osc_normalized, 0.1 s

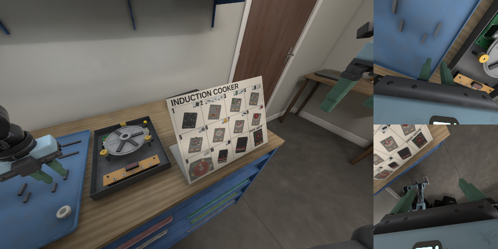R 402 -420 1155, 0 0 -100, 0 -100 0, 110. L 433 352 952, 1 0 -100, 55 -83 1, 23. Base. Camera 203 -11 1307, 75 -10 -65, -13 -99 0

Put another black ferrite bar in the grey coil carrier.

[0.000, 0.000, 0.000, 0.000, 0.000, 0.000, -1.00, -0.089, 0.108, 0.004, -0.001, -0.003, -0.043, 0.58, 0.000, 0.000, 0.000]
